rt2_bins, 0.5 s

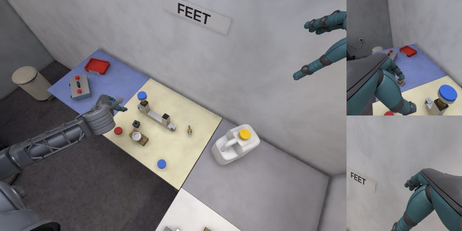R 618 -43 1415, 22 49 -84, 91 22 36, 96, tips 15 -12 123, 21 106 124, 4 106 125, -13 107 122. L 410 451 1034, 52 -4 -85, -10 -99 -1, 40, tips 15 -9 125, 15 -84 126, 6 -44 75, -10 -40 66. Camera 214 35 1674, 39 25 -89, 55 -84 0

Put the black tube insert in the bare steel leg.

0 128 128 128 128 128 128 0 128 128 128 128 128 128 128 128 128 128 128 128 130 110 43 127 130 176 150 128 128 128 128 128 128 128 128 128 128 128 128
